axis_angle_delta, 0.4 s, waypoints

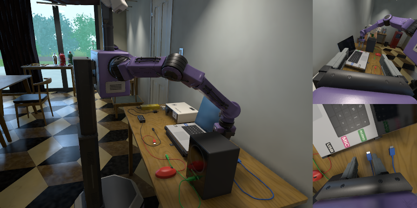R 491 -539 101, 4 17 -99, 96 -29 -1, 45. L 416 91 377, 7 -99 -8, -100 -6 -3, 94. Base. Camera -166 -1139 585, 41 86 -31, 91 -42 3

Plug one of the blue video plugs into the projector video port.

right position: 0.2 -4.4 -3.5; rotation: 0.78 -0.27 0.56 7.6
left position: -0.1 -0.1 0.0; rotation: -0.27 -0.69 -0.67 0.1
base: 0.0 0.0 0.0
